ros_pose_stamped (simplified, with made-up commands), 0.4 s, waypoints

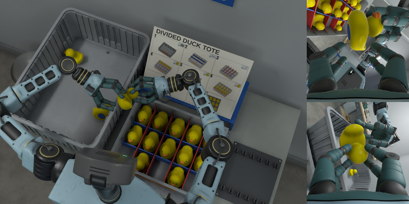R 467 124 312, -51 84 -20, 23 35 91, 25, tips 19 -19 130, 19 21 131, -19 21 131, -19 -20 130. L 404 170 333, -7 -90 -43, 61 -38 70, 54, tips 18 35 131, 19 -35 131, -19 -34 131, -19 34 131. Base. Camera -111 -224 1699, 37 18 -91, 40 -92 -1
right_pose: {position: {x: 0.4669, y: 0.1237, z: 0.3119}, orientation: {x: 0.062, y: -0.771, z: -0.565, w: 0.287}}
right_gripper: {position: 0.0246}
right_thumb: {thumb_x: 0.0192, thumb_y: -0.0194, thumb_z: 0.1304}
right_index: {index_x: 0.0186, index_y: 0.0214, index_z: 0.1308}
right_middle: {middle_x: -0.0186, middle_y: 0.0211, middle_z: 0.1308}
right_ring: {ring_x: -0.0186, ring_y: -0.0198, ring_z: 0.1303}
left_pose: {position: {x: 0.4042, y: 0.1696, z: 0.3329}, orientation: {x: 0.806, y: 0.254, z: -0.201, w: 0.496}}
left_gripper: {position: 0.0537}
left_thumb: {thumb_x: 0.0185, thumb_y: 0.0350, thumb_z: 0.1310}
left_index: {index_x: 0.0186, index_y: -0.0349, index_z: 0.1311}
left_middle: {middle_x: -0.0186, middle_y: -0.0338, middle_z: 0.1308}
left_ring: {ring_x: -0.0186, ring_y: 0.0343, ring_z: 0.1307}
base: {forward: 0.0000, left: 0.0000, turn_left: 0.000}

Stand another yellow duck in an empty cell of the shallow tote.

right_pose: {position: {x: 0.4266, y: 0.0416, z: 0.2846}, orientation: {x: 0.356, y: -0.799, z: -0.473, w: 0.107}}
right_gripper: {position: 0.0097}
right_thumb: {thumb_x: 0.0182, thumb_y: -0.0074, thumb_z: 0.1264}
right_index: {index_x: 0.0186, index_y: 0.0014, index_z: 0.1238}
right_middle: {middle_x: -0.0186, middle_y: 0.0021, middle_z: 0.1238}
right_ring: {ring_x: -0.0186, ring_y: -0.0028, ring_z: 0.1243}
left_pose: {position: {x: 0.4091, y: 0.2252, z: 0.3276}, orientation: {x: 0.890, y: 0.113, z: -0.093, w: 0.433}}
left_gripper: {position: 0.0531}
left_index: {index_x: 0.0186, index_y: -0.0349, index_z: 0.1306}
left_middle: {middle_x: -0.0186, middle_y: -0.0342, middle_z: 0.1308}
left_ring: {ring_x: -0.0186, ring_y: 0.0339, ring_z: 0.1308}
base: {forward: 0.0000, left: 0.0001, turn_left: 0.000}
